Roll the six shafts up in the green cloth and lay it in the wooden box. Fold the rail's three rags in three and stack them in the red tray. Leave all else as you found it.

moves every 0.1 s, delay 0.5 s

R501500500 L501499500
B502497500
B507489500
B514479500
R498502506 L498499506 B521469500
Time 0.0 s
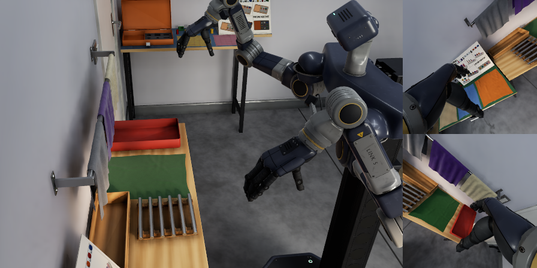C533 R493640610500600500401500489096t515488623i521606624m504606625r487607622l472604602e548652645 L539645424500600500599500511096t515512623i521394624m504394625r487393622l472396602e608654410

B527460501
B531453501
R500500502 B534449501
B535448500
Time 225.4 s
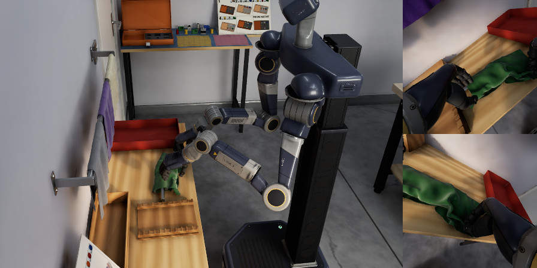C533 R479759609492599487401494515000t515536626i521549625m504552625r487547621l473550610e575734648 L474742560498598521599505487035t515478624i521429625m504428626r488427622l472425609e562723508

hold
Rt501514496
hold
Ri499492497
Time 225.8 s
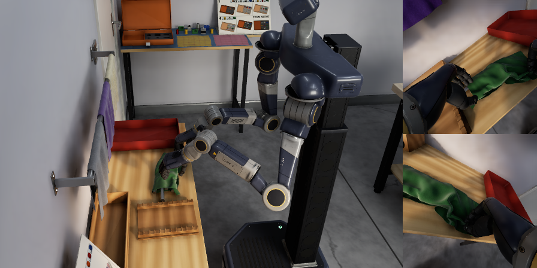C533 R479759609493599487401495515000t515536625i521550625m504549625r487547621l473549610e575734648 L473741559498598521599505487035t515478624i521429625m504428626r488427622l472425609e562723507

hold
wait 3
R500501500t502518493i499489496m500497499
R500498500500499500500t502522491i499487495
R498494500500498500500t502523490i499486494m500496498
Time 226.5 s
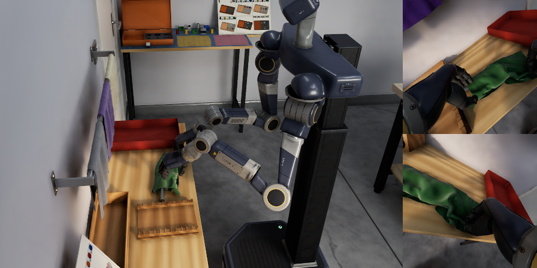C533 R479759609493599487401495515000t515539625i521551626m504550624r487547621l473549610e575734648 L473741559498598521599505487035t515478624i521429625m504428626r488427622l472425609e562723507

R496488499499497500500
R495483498499495499500t502523491
R494481499499495499500
R493482499499495499500m501495498
R490481498499495498500
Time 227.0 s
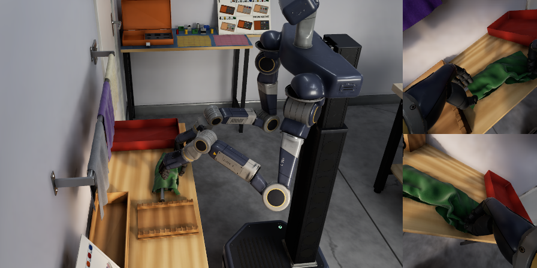C533 R479758609493599487401495514000t515540625i523550626m504550624r487547621l473549610e574734648 L473741559498598521599505487035t515478624i521429625m504428626r488427622l472425609e562723507

R487480498498495497500
R484479498498494496500
R484480499499494495500
R487483499499496496500
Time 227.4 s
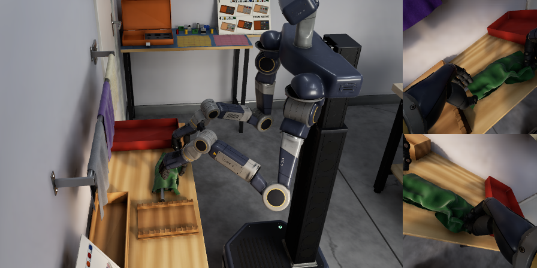C533 R476751608496599485400497507000t515541625i525550626m503550625r487547621l473549610e565734651 L473741559498598521599505487035t515478624i521429625m504428626r488427622l472425609e562723507

R491487499499497497500
R496493499
hold
hold
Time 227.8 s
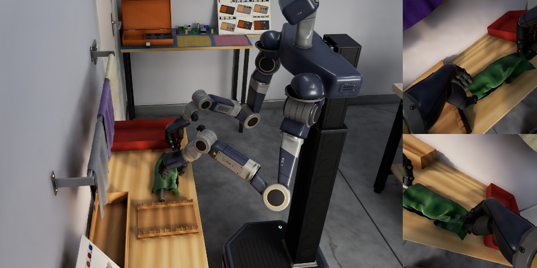C533 R469742606503599483400503498000t515541625i525550626m504550625r487547621l473549610e549731656 L473741560498598521599505487035t515478624i521429625m504428626r488427622l472425609e562723507

hold
hold
hold
hold
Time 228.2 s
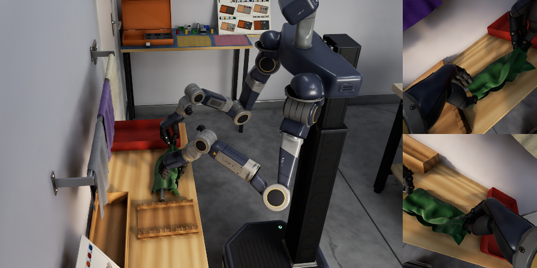C533 R467739606506598483400506495000t515541625i525550626m504550625r487547621l473549610e543729657 L473741560498598521599505487035t515478624i521429625m504428626r488427622l472425609e562723507

R501499501
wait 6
R496496499500499500500
R489491499500498500500 L501499500
R481487499500497499500 L500498500
R476485498500496498500 L499497500
R473486498500497498500 L499497500
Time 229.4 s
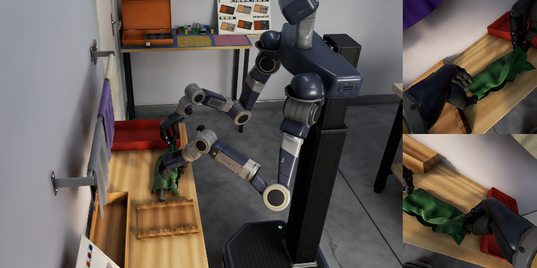C533 R467739606506598483400505496000t515541625i525550626m504550625r487547621l473549610e543729657 L473741560498598521599505487035t515478624i521429625m504428626r488427622l472425609e562723507

R472490497500497498500 L500497500
R471495497500498498500 L500497500
R470498498500500498500 L500496500
R469500498500501498500e477481497 L500497500
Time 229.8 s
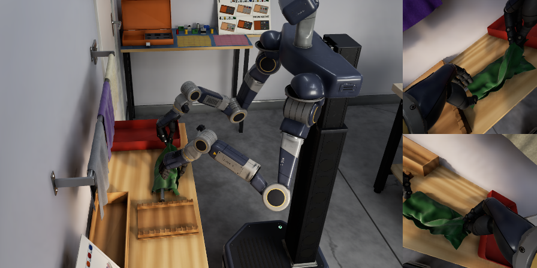C533 R460735605508598483401507492000t515541625i525550626m504550625r487547621l473549610e533724658 L473741560498598521599505487035t515478624i521429625m504428626r488427622l472425609e561723507

R470502497500500498500e478480496 L500497500
R476502498
R483500499500500500500
R492499499 L501499501
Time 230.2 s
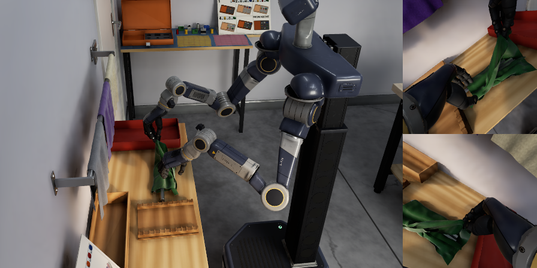C533 R448731604513598484401511488000t515541625i525550626m504550625r487547621l473549610e521716656 L472739559498598521599505487035t515478624i521429625m504428626r488427622l472425609e560722507

hold
hold
hold
hold
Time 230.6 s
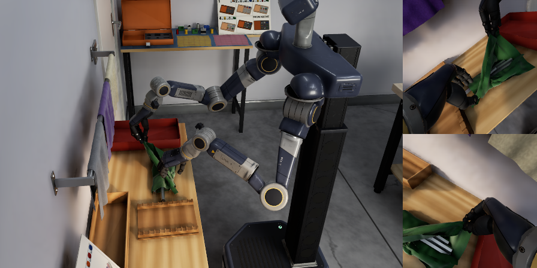C533 R437732603516597484402514488000t515541625i525550626m504550625r487547621l473549610e514710655 L472739559498598521599505487035t515478624i521429625m504428626r488427622l472425609e560722506

hold
hold
hold
hold
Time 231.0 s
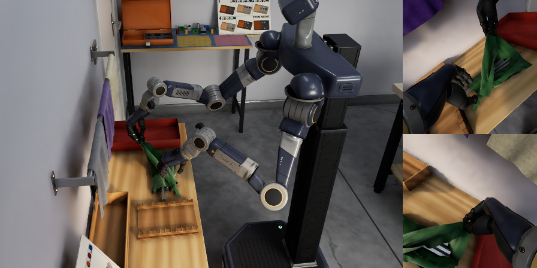C533 R434732602515597484402514488000t515541625i525550626m504550625r487547621l473549610e513709654 L472739559498598521599505487035t515478624i521429625m504428626r488427622l472425609e560722506

L503500504500500503500t500502500i500498500m500499500r500499500l500499500
L505501509501500506500t500503500i500497500m500498500r500498500l500498500
L509502515501499509500
L511502519501499512500
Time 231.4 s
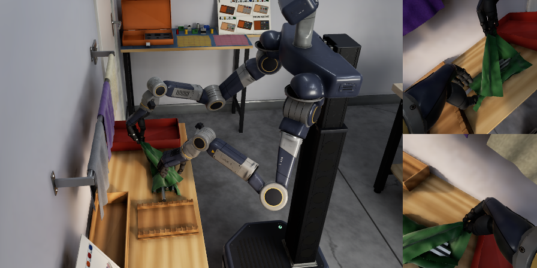C533 R434732602515598484402514488000t515541625i525550626m504550625r487547621l473549610e513709654 L472739559498598521599505487035t515478624i521429625m504428626r488427622l472425609e560722506

L512504523502499515500
L511505524502498516500e544519541
L508503522501498515500e536511534
L505502519500498513500e523503512
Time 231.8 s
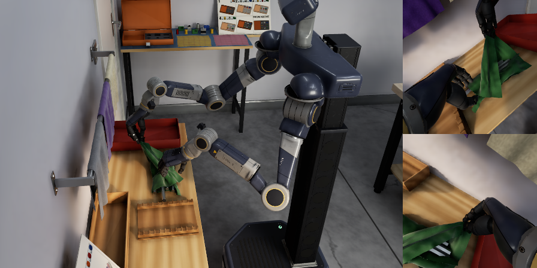C533 R434732602515597484402514488000t515541625i525550626m504550625r487547621l473549610e513709654 L473739562492597522599511488039t515480624i521426626m504427626r488426622l472424609e565726510

L503505517500498512500e512498493
L503510515500498512500e508497488
L503513515499497511500e506497491
L503514515499496511500e503498495
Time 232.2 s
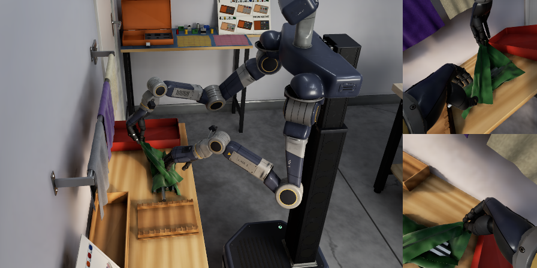C533 R434732602515597484402514488000t515541625i525550626m504550625r487547621l473549610e513709654 L476741572470593523594533490040t515481624i521426626m504426626r488425622l472424609e582733526

L502515515499496511500e501500498
L502515513499497511500e499501501
L502512510500497509500e498501501
R501499500 L501508506500498507500e498500501
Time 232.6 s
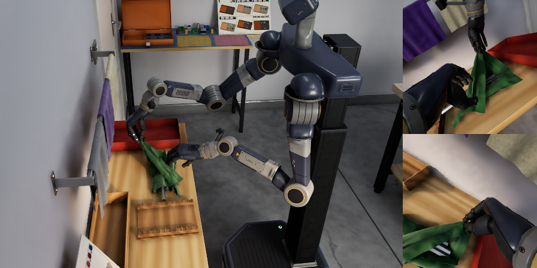C533 R434732602515597484402514488000t515541625i525550626m504550625r487547621l473549610e513709654 L476742578455586522588548493040t515481624i521426626m504426626r488425622l472424609e586732524

L497504503500499506500e498501504
L491501500500499505500e498502508
L484500498500500504500e498504514
L479499498e499505522
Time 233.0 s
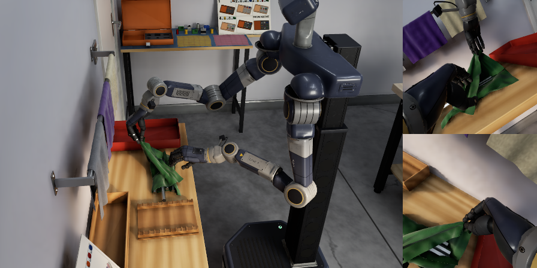C533 R434732602515597484402514488000t515541625i525550626m504550625r487547621l473549610e513709654 L476749585439577517578563497040t515481624i521426626m504426626r488425622l472424609e586732522

L480499498500500502500
L485499498
L491500497
hold
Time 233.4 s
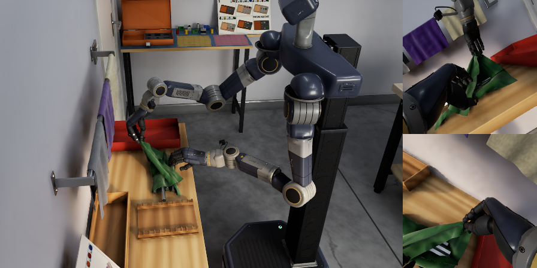C533 R434732602515598484402514488000t515541625i525550626m504550625r487547621l473549610e513709654 L473751586432572515573569498040t515481624i521426626m504426626r488425622l472424609e585733525

hold
hold
hold
L500499499t500498500i500502500m500502500r500502500l501501500
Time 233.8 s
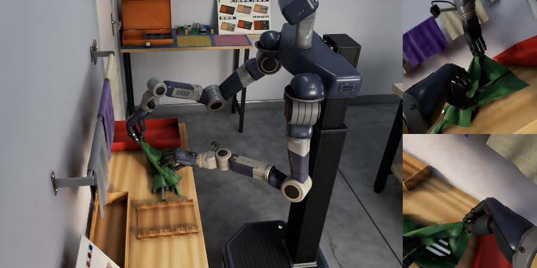C533 R434732602515597484402514488000t515541625i525550626m504550625r487547621l473549610e513709654 L464751585431571516571570498040t515481624i521426626m504426626r488425622l472424609e586734535

L498498498t500494500i500505500m500506500r500506500l501505500
L497498497i500505500
L498499497t500495500i500506500m500506500r500506500l500504500
L499499498t500496500i500506500m500506500r500506500l500504500
